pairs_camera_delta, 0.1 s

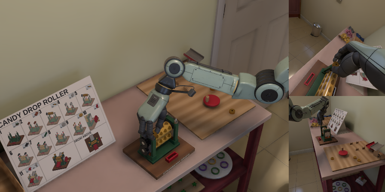R 35 137 1645, 0 75 66, -70 47 -54, 17, tips 20 38 148, 31 74 150, 8 74 149, -13 52 67. Base. Camera 1358, 0 -75 -66

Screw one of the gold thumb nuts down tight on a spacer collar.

position x=+0 y=+1 z=+1 rotation rx=+0.0 ry=+13.2 rz=+11.5 grip=-14 thumb thumb_x=+2 thumb_y=+26 thumb_z=-9 index index_x=-3 index_y=-15 index_z=-5 middle middle_x=-1 middle_y=-14 middle_z=-6 ring ring_x=+0 ring_y=+0 ring_z=+0 | base forward=+0 left=+0 turn_left=+0.0
